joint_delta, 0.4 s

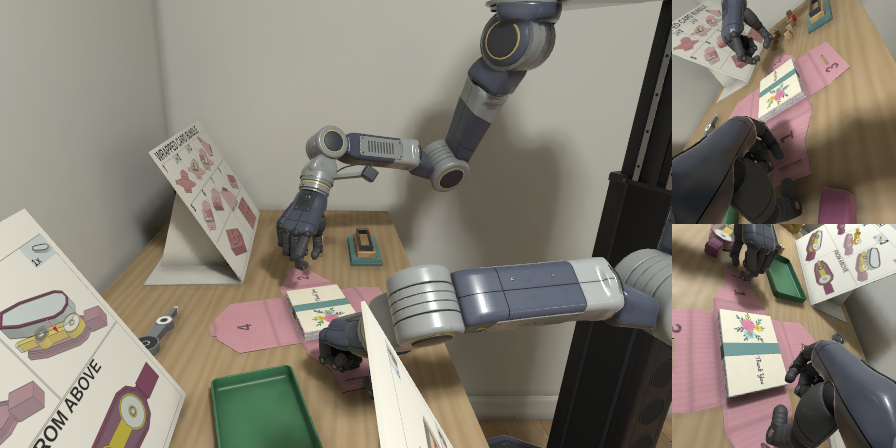R joints 70 30 -71 89 55 -73 -46, 473 -235 56, -1 -1 -100, 68 74 -1, 17, tips 16 24 106, 17 68 108, 6 44 74, -10 41 66, -21 39 59. L joints 1 24 -9 67 46 -80 -79, 485 38 9, 2 -11 -99, -14 98 -11, 14, tips 18 -26 106, 18 -67 108, 6 -44 75, -10 -40 66, -22 -39 59. Torso joints 643. Base. Camera 702 508 430, -33 -88 -35, -94 35 2

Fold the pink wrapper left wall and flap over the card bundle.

R462581527396639439298496t501503500i500500500m500500500r500500500l500500500 L500500500496500503497501t500500500i500500500m500500500r500500500l501500500 B500500500
